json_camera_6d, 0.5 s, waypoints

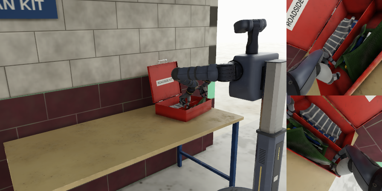R 554 11 2080, 26 96 9, -66 11 75, 0, tips 17 40 123, 17 56 124, 7 45 63, -10 43 56, -22 42 51. L 357 94 1956, -4 99 12, 50 12 -86, 17, tips 15 -24 124, 15 -69 125, 7 -44 75, -10 -40 66, -22 -39 60. Base. Camera 697, -4 -97 -25
{"right": {"position": [0.554, 0.011, 2.080], "rotation": [-0.708, 0.254, -0.659, -0.656, 0.108, 0.747], "gripper": 0.000, "thumb": [0.017, 0.040, 0.123], "index": [0.017, 0.056, 0.124], "middle": [0.007, 0.045, 0.063], "ring": [-0.010, 0.043, 0.056], "little": [-0.022, 0.042, 0.051]}, "left": {"position": [0.357, 0.094, 1.956], "rotation": [0.867, -0.028, 0.497, 0.497, 0.123, -0.859], "gripper": 0.017, "thumb": [0.015, -0.024, 0.124], "index": [0.015, -0.069, 0.125], "middle": [0.007, -0.044, 0.075], "ring": [-0.010, -0.040, 0.066], "little": [-0.022, -0.039, 0.060]}, "base": [0.000, 0.000, 0.000]}

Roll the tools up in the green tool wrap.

{"right": {"position": [0.558, 0.007, 2.073], "rotation": [-0.530, 0.250, -0.811, -0.827, 0.059, 0.559], "gripper": 0.000, "thumb": [0.017, 0.053, 0.118], "index": [0.019, 0.044, 0.119], "middle": [0.007, 0.045, 0.063], "ring": [-0.010, 0.043, 0.056], "little": [-0.022, 0.041, 0.051]}, "left": {"position": [0.384, 0.065, 1.981], "rotation": [0.967, -0.030, 0.251, 0.253, 0.064, -0.965], "gripper": 0.017, "thumb": [0.015, -0.024, 0.124], "index": [0.015, -0.069, 0.125], "middle": [0.006, -0.044, 0.075], "ring": [-0.010, -0.040, 0.066], "little": [-0.022, -0.039, 0.060]}, "base": [0.000, 0.000, 0.000]}
